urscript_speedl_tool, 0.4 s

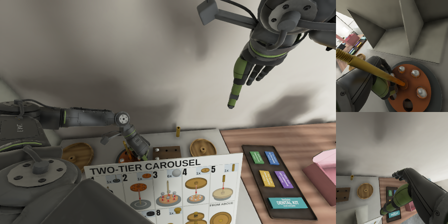R 176 199 282, 0 100 0, 48 0 88, 96, tips 15 -12 123, 21 106 124, 4 106 125, -13 107 122, -28 104 102. L -137 614 297, -5 100 -7, -83 0 56, 8, tips 17 -31 106, 18 -62 108, 6 -45 62, -10 -42 56, -22 -41 51. Base. Camera 642, 0 70 71, 100 0 0

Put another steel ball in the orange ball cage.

speedl(in_tool([0.000, 0.000, 0.000, 0.00, 0.00, 0.00]), a=5) # right
rq_move(0) # right
set_thumb([0.000, 0.000, 0.000]) # right
set_index([0.000, 0.000, 0.000]) # right
set_middle([0.000, 0.000, 0.000]) # right
set_ring([0.000, 0.000, 0.000]) # right
set_little([0.000, 0.000, 0.000]) # right
speedl(in_tool([-0.001, -0.005, -0.045, 0.00, 0.00, 0.02]), a=5) # left
rq_move(202) # left
set_thumb([-0.003, 0.017, 0.001]) # left
set_index([-0.003, -0.021, 0.000]) # left
set_middle([0.000, 0.003, 0.015]) # left
set_ring([0.003, 0.008, 0.008]) # left
set_little([0.001, 0.005, 0.006]) # left
set_base([0.000, 0.000, 0.000])
